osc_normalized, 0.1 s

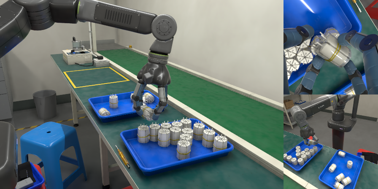R 525 3 119, -20 -2 -98, -7 100 0, 70, tips 0 -43 147, 25 0 148, 0 42 147, -24 0 148. Camera 208 -613 427, 41 85 -35, 90 -43 0

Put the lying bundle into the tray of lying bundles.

[0.005, 0.144, -0.005, -0.001, 0.001, 0.089, 0.07, 0.000, 0.000, 0.000, 0.000, 0.000, 0.000, 0.000, 0.000, 0.000, 0.000, 0.000, 0.000]
